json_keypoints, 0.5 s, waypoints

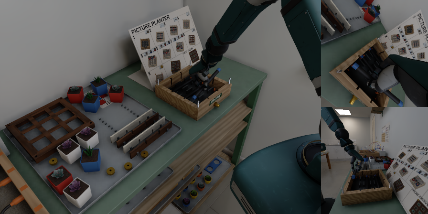R 622 1 104, -10 -31 -95, 88 41 -23, 3, tips 16 34 124, 16 59 125, 6 45 63. Base. Camera -133 456 730, 72 -26 -65, -34 -94 -1
{"arm": {"points": [634.9, 38.0, 217.7, 612.2, -3.4, 106.8, 632.7, 6.2, 101.4], "thumb": [16.1, 33.6, 124.0], "index": [16.4, 58.8, 125.4], "middle": [6.3, 44.9, 63.0]}, "base": [0.0, 0.0, 0.000]}

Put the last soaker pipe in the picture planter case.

{"arm": {"points": [636.7, 37.7, 161.8, 615.5, -3.1, 50.5, 633.1, 5.2, 45.9], "thumb": [18.3, 48.8, 118.9], "index": [18.6, 43.3, 119.7], "middle": [6.3, 45.0, 63.0]}}
